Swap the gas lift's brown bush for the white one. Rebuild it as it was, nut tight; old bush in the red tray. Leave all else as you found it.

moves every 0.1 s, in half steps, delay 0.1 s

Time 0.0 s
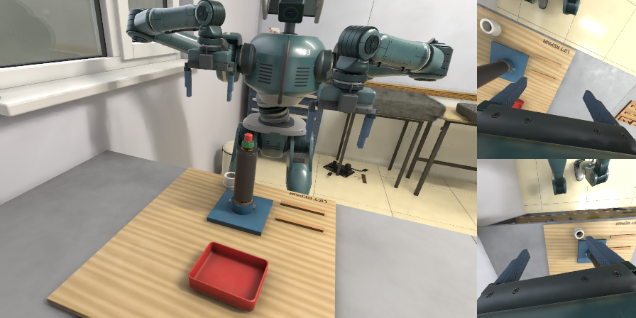C527 R481552445500600499599500485110e421509490 L560562396501600500599499485110e624516433

hold
B503503502
B511510505
B521518510
B529525514
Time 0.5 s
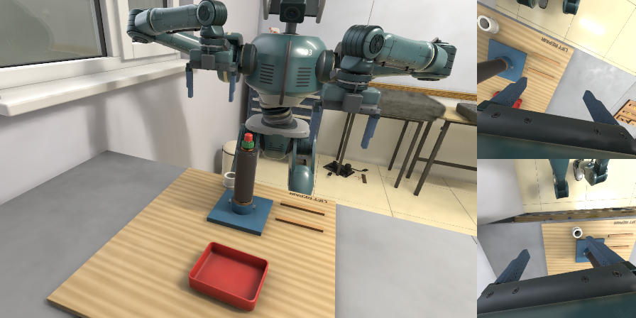C527 R483552442500600499599500486110e422509487 L563562393501600500599499486110e626516432

B532529516
B530527515
B524521512
B514512507
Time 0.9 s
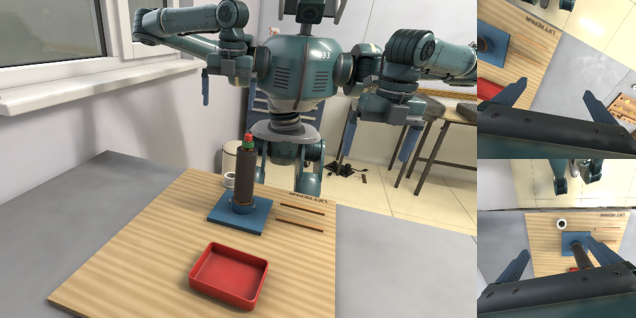C527 R497552425500600500600500490110e433509468 L579562379500600500600500491110e639516421

hold
hold
hold
hold
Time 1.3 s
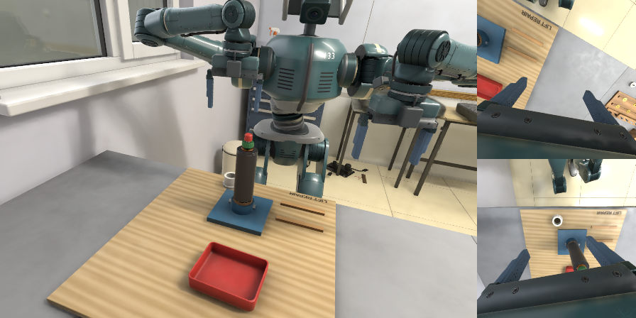C527 R499552422500600499600500491110e437509463 L581562377501600500600499491110e643516419

hold
hold
hold
R502490495500506500460
R503478489500514500460
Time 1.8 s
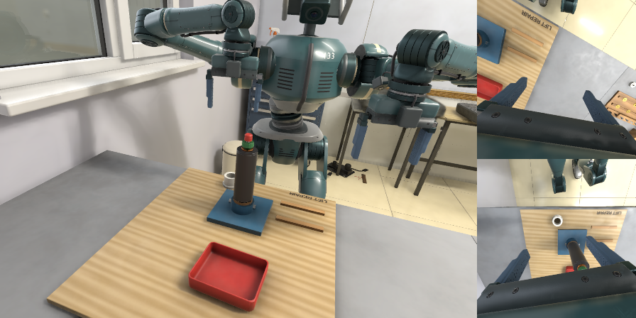C527 R499552422500600499600500491110e436509463 L581562377501600500600499491110e642516419

R510470472500524500460
R515472454500532500460
R520480443500534500460
R520488438500536500464
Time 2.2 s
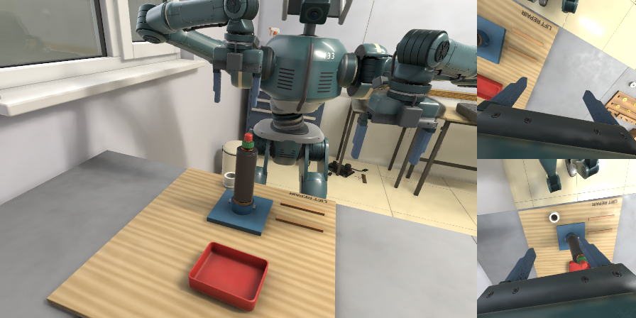C527 R501546417500600500597500475081e440506459 L581562377501600500600499491110e642516419

R522496437500536500500
R521500435500536500500e540484464
R522508437500536500500
R521514440498536501500
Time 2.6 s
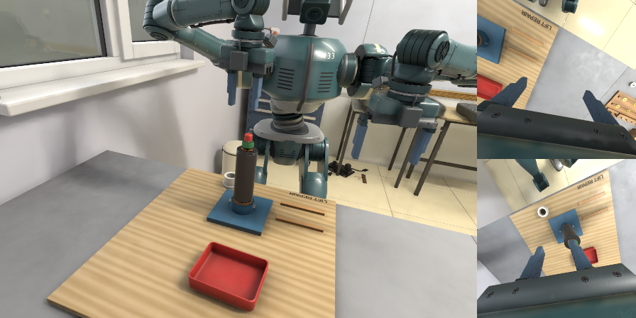C527 R505545403500600501587500451045e448503451 L581562377501600500600499491110e642516419

R517520453498530501500
R512522467498524501500
R506518481499514498500
R501512493499506498500
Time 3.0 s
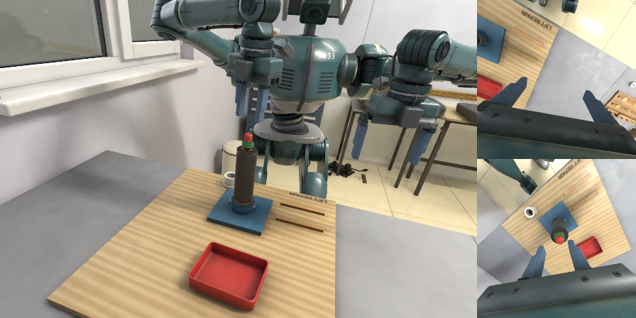C527 R509549393500600500573500431045e455503444 L581562377501600500600499491110e642516419

R499506498
hold
R500500500500500500500
hold
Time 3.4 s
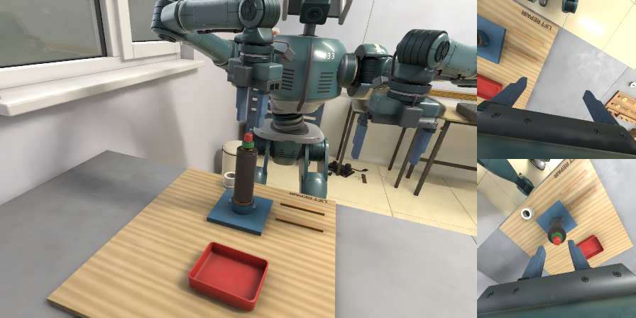C527 R509550392500600500572500430045e455504444 L581562377501600500600499491110e642516419

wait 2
R500514500
R502530499500500500487
R502540499
R500538500
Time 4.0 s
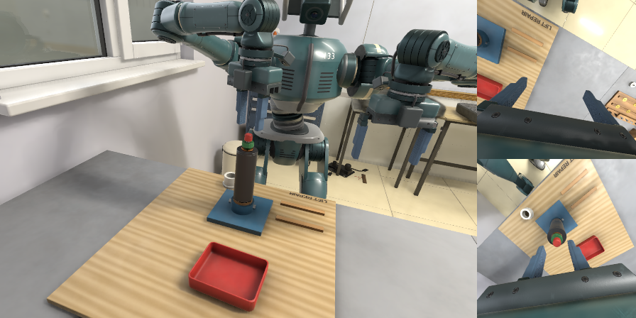C527 R509553392500600500571500430039e454505444 L581562377501600500600499491110e642516419

R500528500500502500500
R500516500500502500469
hold
hold
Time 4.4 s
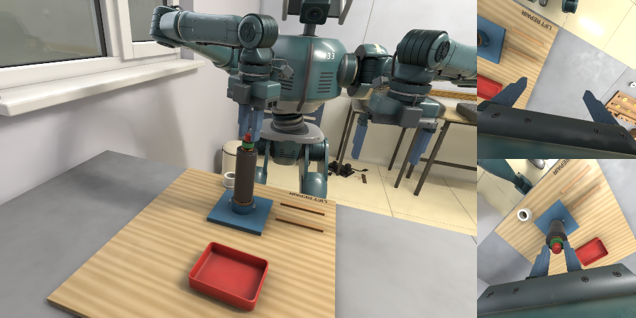C527 R509559392500600500571500429023e454507443 L581562377501600500600499491110e642516419

hold
hold
R500484500
R500470500
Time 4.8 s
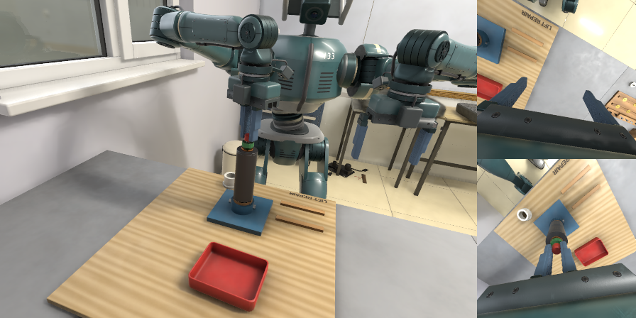C527 R509559392500600500571500429017e454507443 L581562377501600500600499491110e642516419

R500456500e507476505
R497458499
R489466488501508502500
R479478477501520502500
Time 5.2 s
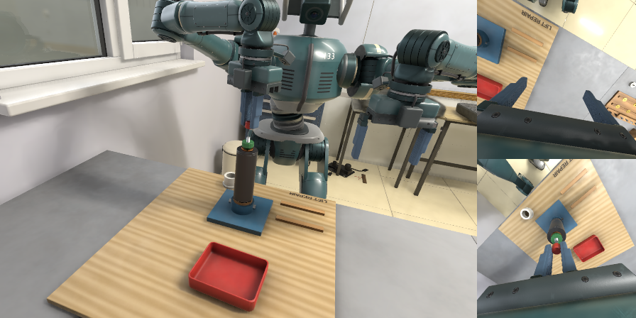C527 R509551392500600500571500429017e455504444 L581562377501600500600499491110e642516419

R465496462500530500500
R456512453498536501500
R452530450498538501500
R455540451498538501500
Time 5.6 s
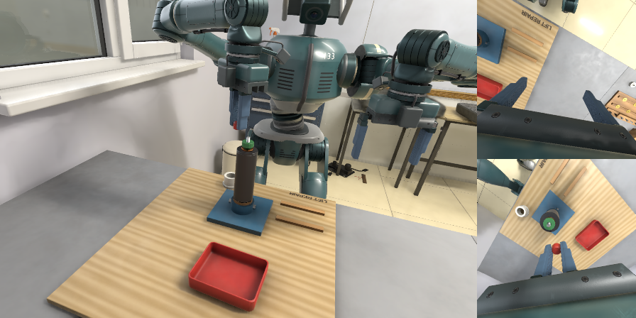C527 R502551383500600500553500415017e456504443 L581562377501600500600499491110e642516419

R460548457500538500500
R465552462500538500500
R467558465498538501500
R470562468498536501500
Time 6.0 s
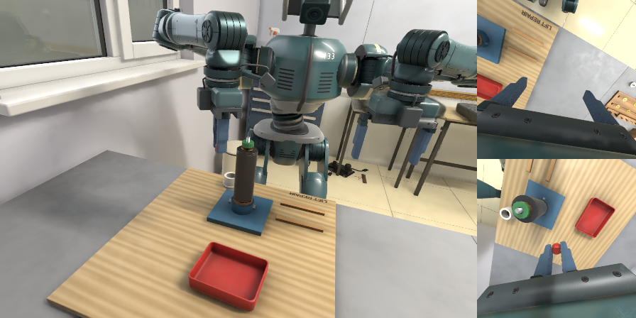C527 R493561374500600500527500404017e456509440 L581562377501600500600499491110e642516419

R475564472498536501500e505522488
R477568478500538500500
R482568482500538500500
R485572483498538501500
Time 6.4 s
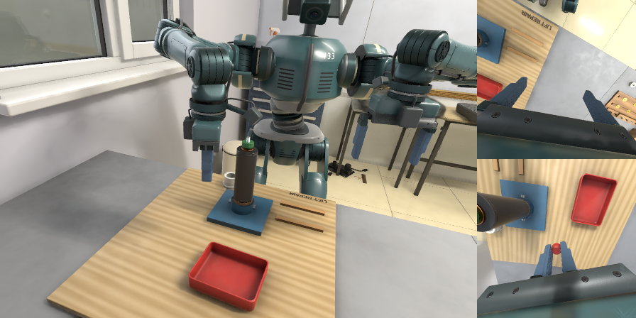C527 R488575369500600500500500400017e457514438 L581562377501600500600499491110e642516419

R488572486498538501500
R490572489500538500500
R492574493500538500500
R493574495498536501500
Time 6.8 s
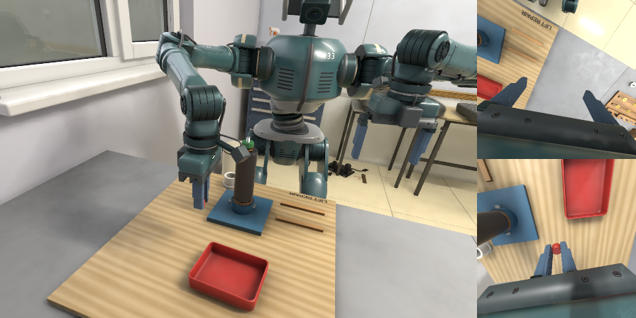C527 R486592366500600500468500405017e459523435 L581562377501600500600499491110e642516419

R496572497498536501500
R499566498500532500500
R499558498500520500500
R498548501500508500500
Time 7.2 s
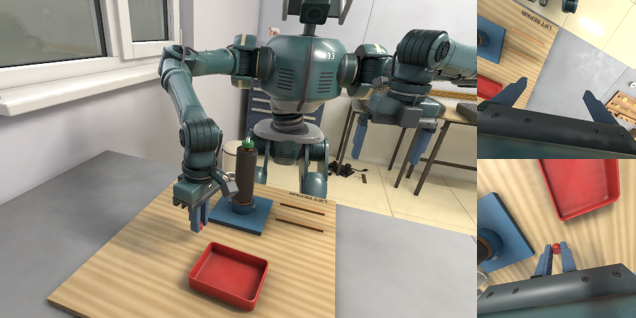C527 R485605365500600500449500414017e460529434 L581562377501600500600499491110e642516419

R498534501
R500520500
R502508499
hold
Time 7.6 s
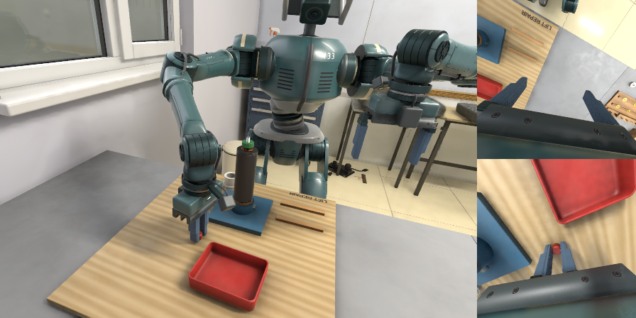C527 R485611365500600500448500415017e461533433 L581562377501600500600499491110e642516419

hold
R500502500
R500500500500500500516
hold
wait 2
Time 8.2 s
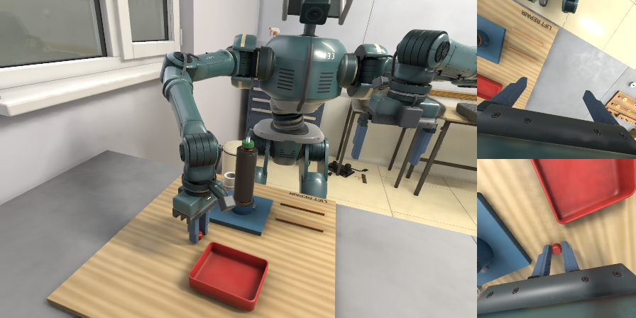C527 R485611365500600500448500415027e461533433 L581562377501600500600499491110e642516419

hold
hold
R502480499500500500519
R502460499500502500500e496474505
R500446500500514500500e494466505
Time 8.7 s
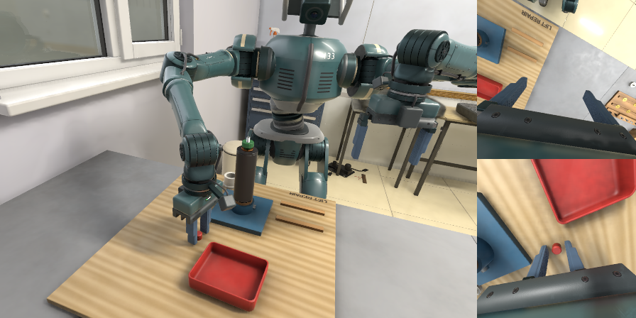C527 R485608365500600500448500415039e461530433 L581562377501600500600499491110e642516419

R499442503500526500500e492466506
R504434503500534500500e493462508
R505428504500538500500
R508426507500538500500
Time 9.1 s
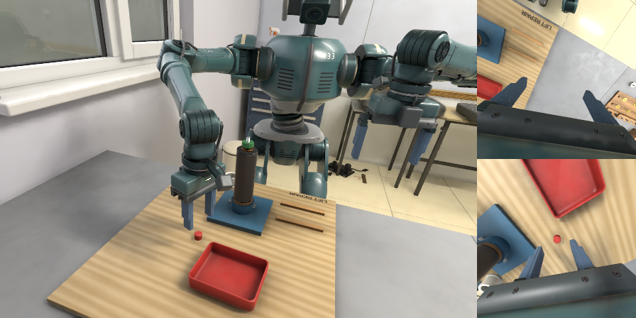C527 R485597366500600500435500424052e460525434 L581562377501600500600499491110e642516419

R509428509500538500500
R513428512500538500500
R514428515500540500500
R519430520500540500500
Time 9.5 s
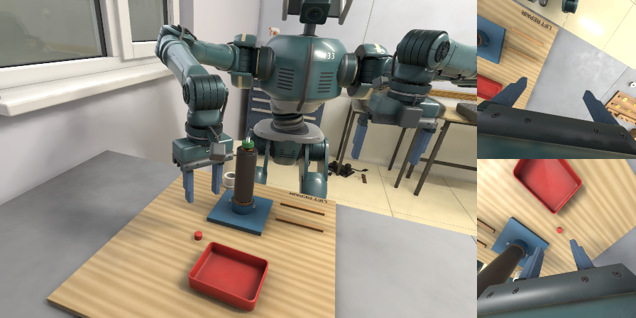C527 R487582368500600500416499445052e458517437 L581562377501600500600499491110e642516419

R521432523500538500500
R525436528500538500500
R529440530502538499500
R533444535502540499500e502460517
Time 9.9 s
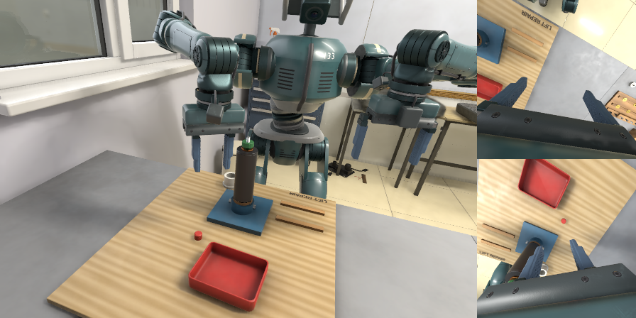C527 R492566373500600499403499475052e457507440 L581562377501600500600499491110e642516419

R535448538500540500500
R540454543500538500500
R543462545502538499500
R547474548502538499500
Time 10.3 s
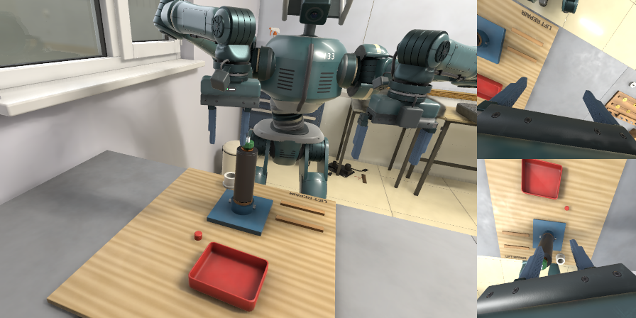C527 R499556381500600499400500500052e457501444 L581562377501600500600499492110e642516419

R548488550500538500500
R536508540500532500500
R523526527500524500489
R511542512502514499500
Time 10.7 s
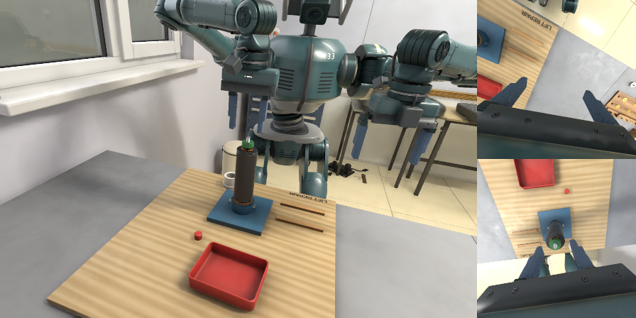C527 R508554390500600499403500526052e457496446 L581562377501600500600499491110e642516419

R505550504
R500542500
R500524500500498500460
R500510500
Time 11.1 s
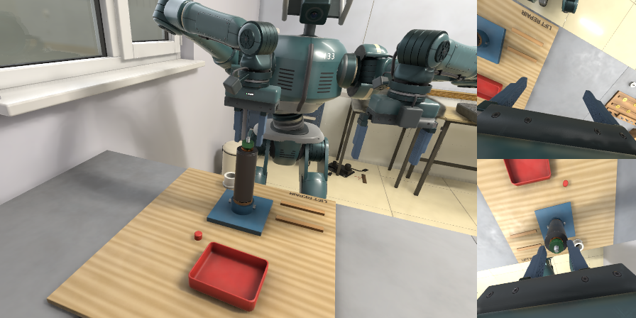C527 R509563392500600500405500532041e457499445 L581562377501600500600499491110e642516419

R500504500500500500500
hold
hold
R500502500500480500500e501494502
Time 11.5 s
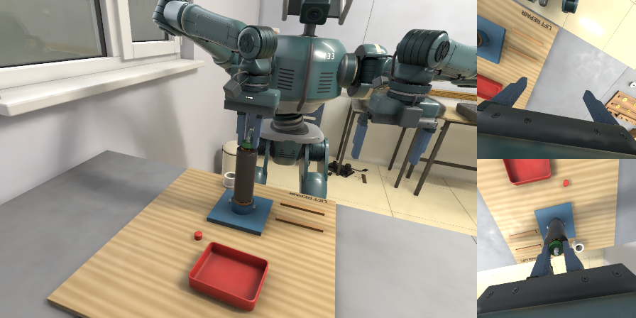C527 R509564392500600500405500531025e456500445 L581562377501600500600499491110e642516419

R500500500500454500500
R500500500500422500500
R500500500500398500500
R502500499500388500500
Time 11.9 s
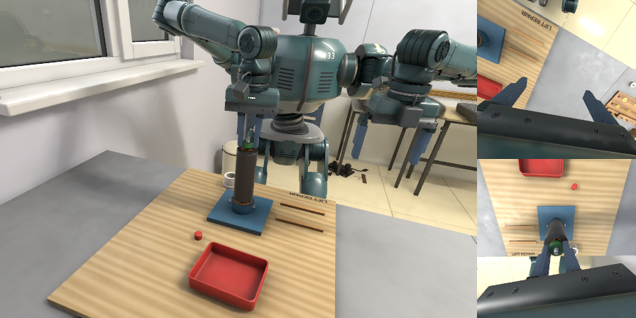C527 R509564392500600500400500501025e456500444 L581562377501600500600499491110e642516419

R502500499500386500500
R502500499500386500500e495516496
R503500501502386499500
R503500501502384499500
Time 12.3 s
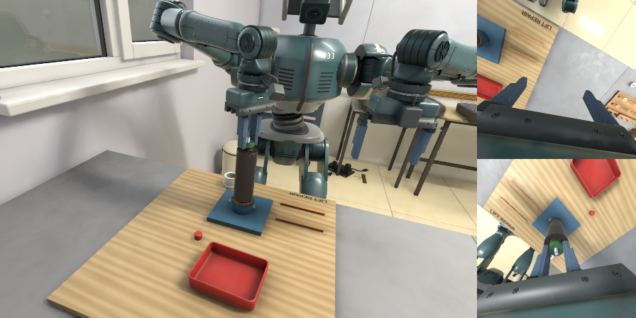C527 R509564392499600500431499427025e454505444 L581562377501600500600499491110e642516419

R503500501502384499500e498512496
R503500501502386499500
R504500503502384499500
R504500503502384499500
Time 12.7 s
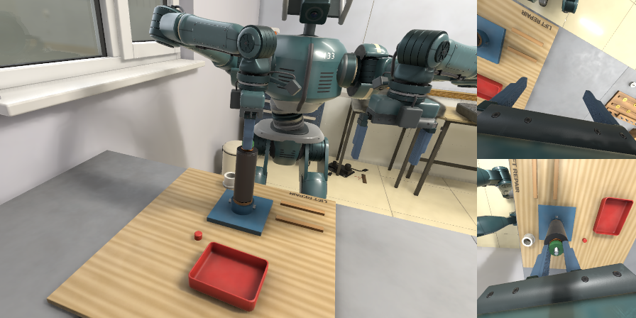C527 R509564392499600499507499400025e454507443 L581562377501600500600499491110e642516419

R504500503502386499500e500510496
R504500503502386499500
R504500503503386501500
R503500505503384501500
